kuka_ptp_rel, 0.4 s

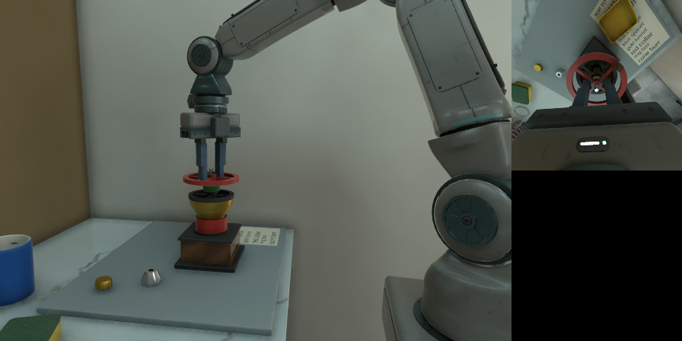R joints 45 19 35 101 -12 63 -147, 510 -135 192, 0 0 -100, -63 -78 0, 27. Torso joints 487. Camera 257 504 316, 24 -96 -17, -97 -25 1

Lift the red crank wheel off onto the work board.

PTP_REL {A1 -0.24, A2 -2.09, A3 0.63, A4 -9.78, A5 1.97, A6 11.38, A7 -1.62}
GRIP(0.5)
